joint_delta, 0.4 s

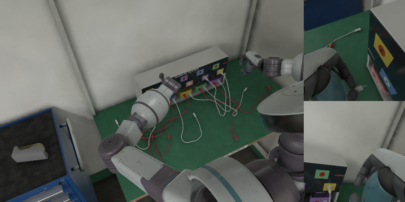R joints 70 79 -79 116 16 -50 101, 684 -456 243, 43 10 -90, 82 -47 34, 7, tips 24 39 133, 26 78 135, 9 55 93. L joints 73 22 -80 83 46 -92 157, 762 18 90, 28 -38 -88, -4 -92 39, 0, tips 25 -45 132, 27 -68 135, 9 -56 78. Torso joints 555. Base. Camera -124 405 1190, 64 -25 -73, -43 -90 -8

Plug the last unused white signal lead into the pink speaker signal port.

R500501500501500500500501t500500500i500500500m500500500 L478479490456485537504501t502486493i503514491m500501501 B500500500
